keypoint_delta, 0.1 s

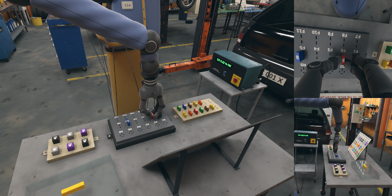R 28 546 652, 6 100 2, 92 -7 40, 2, tips 0 -12 175, 15 13 177, -15 12 178. Base. Camera 620, 0 57 82, 100 0 0

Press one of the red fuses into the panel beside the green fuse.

R500510501503500502495501498t500526485i500478490m500478490 B500500500
